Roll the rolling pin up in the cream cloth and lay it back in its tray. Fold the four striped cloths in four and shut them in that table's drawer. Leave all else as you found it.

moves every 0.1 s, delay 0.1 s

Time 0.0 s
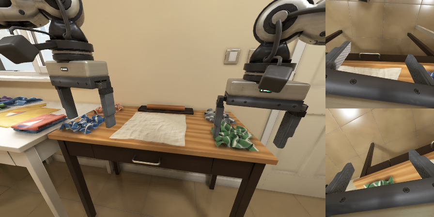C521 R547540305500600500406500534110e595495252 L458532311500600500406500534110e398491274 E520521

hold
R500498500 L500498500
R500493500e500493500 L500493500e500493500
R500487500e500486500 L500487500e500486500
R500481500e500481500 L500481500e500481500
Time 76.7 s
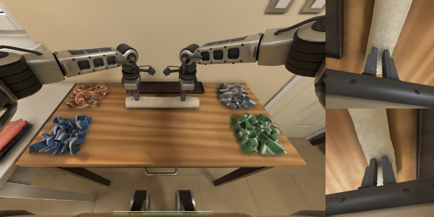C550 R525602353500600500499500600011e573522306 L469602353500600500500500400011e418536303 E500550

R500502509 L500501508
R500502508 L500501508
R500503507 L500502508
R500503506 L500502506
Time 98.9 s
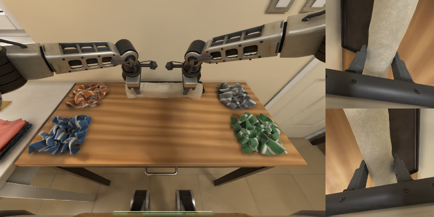C550 R527594363500595532499468595045e579515303 L471594363499595532500532405046e414531301 E500550

R508495524 L509495525
R507497524 L508497524
R506498523 L507498522
R504499521 L505499521
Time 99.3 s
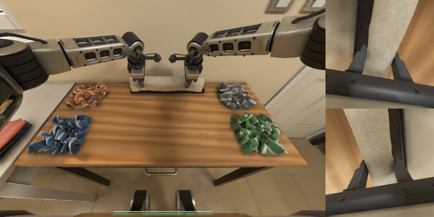C550 R531592374500595532500468595045e577518304 L475592374499595532500532405046e423531305 E500550

R503501520 L504501520501500499500
R503503521501499500500 L504503520
R502504521502499500500 L503504521502500500500
R502505519502500500500 L502504520
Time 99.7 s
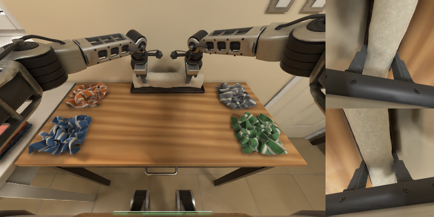C550 R533593383500595532499468595045e571522306 L476593383500594533500533406046e433533307 E500550

R501505516502500500500 L502505517502500500500
R501505512 L502506512
R501506508 L501506508
R500507504 L501506503
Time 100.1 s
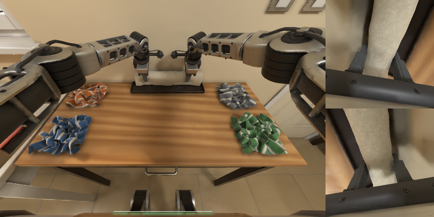C550 R533596389500594534500466594045e565528308 L477596390500594535500535406046e442535308 E500550

R500507501 L500507501
R499508499501500500500 L500508500
R500508499 L500508499
R500508499 L501508498
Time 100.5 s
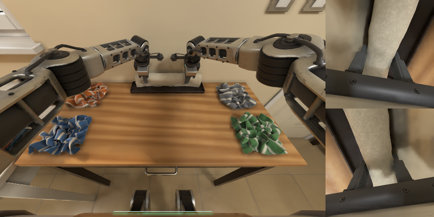C550 R533600390500594535500465594045e564530308 L477599391500594535500535406046e444537308 E500550

R500508499 L500508498
R500507498 L500507498
R500506497 L500506497
R500505495499499500500 L500506495
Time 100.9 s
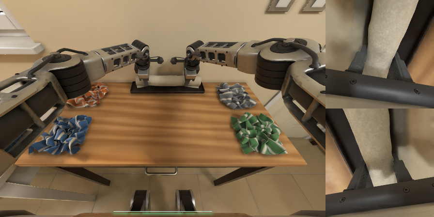C550 R533603389500594535500465594045e564532308 L477603390500594535500535406046e444539307 E500550

R500505494 L500505494499500500500
R500505494499500500500 L500504494498500500500
R500504494 L500504495
R500504495499500500500 L500504496499500500500
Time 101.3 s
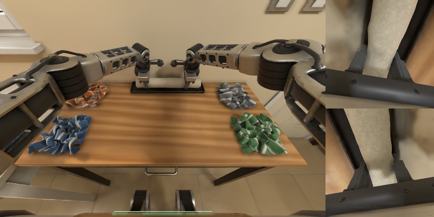C550 R533606387500594533500467594045e565532308 L477605387500594534500534406046e442540307 E500550

R500503496 L500503496
R500502498499499500500
hold
hold
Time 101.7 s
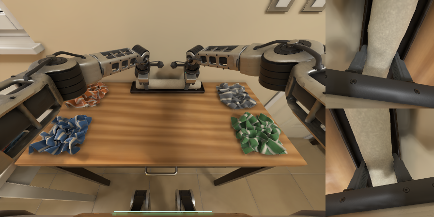C550 R533607386500595532499468595045e566533307 L477606386499594533500533406046e441540307 E500550

hold
L500500500
R500501500 L500501500
R500502500 L500502500
R500502500 L500502500
hold
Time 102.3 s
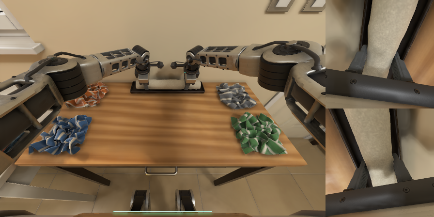C550 R533607386500595532499468595045e566533307 L477607386500594533500533406046e441541307 E500550

R500502499 L500501500
hold
R500502500500500499504 L500501500500500500504
hold
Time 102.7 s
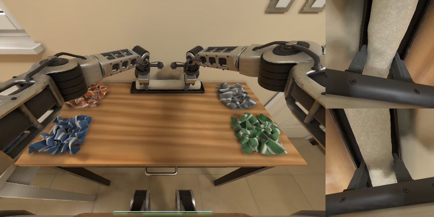C550 R533607386500595533499467595045e566533308 L477607386500594533500533406046e441541307 E500550

R500502500499500500510 L500502500499500500510
R500502500499500500505 L500502500499500500505
R500500500500500500500
L500498500
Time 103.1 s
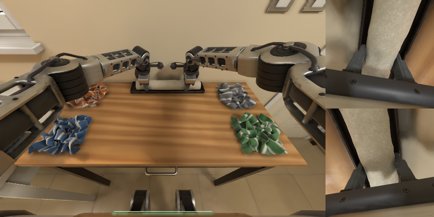C550 R533608386500595532499468595050e565533307 L477608386500595532500532405051e442541307 E500550

L500499500500500500497
hold
hold
R500500500500500500497
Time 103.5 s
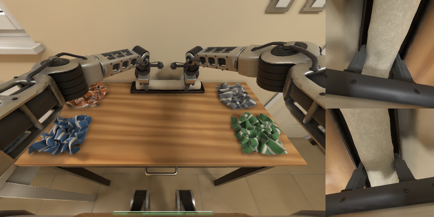C550 R533608386500595532499468595050e565533308 L477607386500595532500532405048e442541307 E500550

R500500500500500500509
hold
R499500500500500500507 L500500501500500500509
hold
